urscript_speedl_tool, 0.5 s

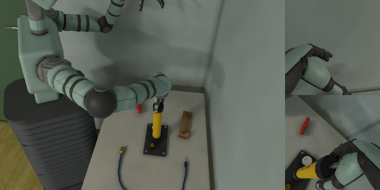R 72 813 783, -6 99 -16, 29 17 94, 57, tips 12 4 105, 18 74 106, 3 74 105. L 41 499 1102, 16 59 -79, -98 18 -7, 81, tips 13 10 103, 18 -89 104, 3 -90 105. Base. Camera 1799, 0 69 73, 100 0 0

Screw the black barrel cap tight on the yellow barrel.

speedl(in_tool([0.002, 0.000, 0.000, 0.02, -0.25, -1.40]), a=5) # right
rq_move(73) # right
set_thumb([0.000, 0.000, 0.000]) # right
set_index([0.000, 0.000, 0.000]) # right
set_middle([0.000, 0.000, 0.000]) # right
speedl(in_tool([0.000, 0.001, 0.000, 0.00, 0.00, 0.00]), a=5) # left
rq_move(0) # left
set_thumb([0.000, 0.000, 0.000]) # left
set_index([0.000, 0.000, 0.000]) # left
set_middle([0.000, 0.000, 0.000]) # left
set_base([0.000, 0.000, 0.000])
